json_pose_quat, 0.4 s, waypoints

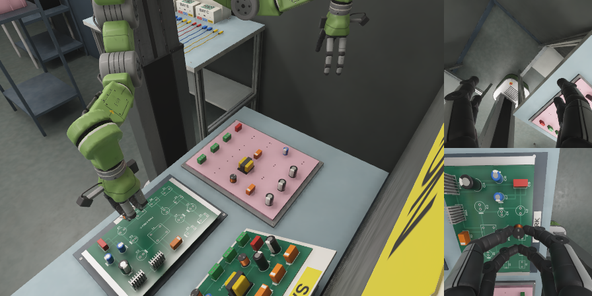R 372 -444 65, 0 1 -100, -100 -6 0, 12, tips 18 -13 146, 18 15 146, -18 4 145, -18 -5 145. L 473 294 192, 0 0 -100, 64 -77 0, 126, tips 18 74 147, 18 -74 147, -18 -74 147, -18 74 147. Base. Camera 829 -576 682, -49 50 -71, 73 68 -3
{"right": {"position": [0.372, -0.444, 0.065], "rotation": [0.002, -0.728, 0.686, 0.005], "gripper": 0.012, "thumb": [0.018, -0.013, 0.146], "index": [0.018, 0.015, 0.146], "middle": [-0.018, 0.004, 0.145], "ring": [-0.018, -0.005, 0.145]}, "left": {"position": [0.473, 0.294, 0.192], "rotation": [0.001, 0.940, 0.342, 0.000], "gripper": 0.126, "thumb": [0.018, 0.074, 0.147], "index": [0.018, -0.074, 0.147], "middle": [-0.018, -0.074, 0.147], "ring": [-0.018, 0.074, 0.147]}, "base": [0.000, 0.000, 0.000]}

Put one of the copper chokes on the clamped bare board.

{"right": {"position": [0.369, -0.470, 0.035], "rotation": [-0.002, -0.728, 0.685, 0.001], "gripper": 0.000, "thumb": [0.018, 0.019, 0.126], "index": [0.018, -0.030, 0.114], "middle": [-0.018, -0.036, 0.111], "ring": [-0.018, 0.036, 0.111]}, "left": {"rotation": [0.000, 0.940, 0.342, 0.000]}}
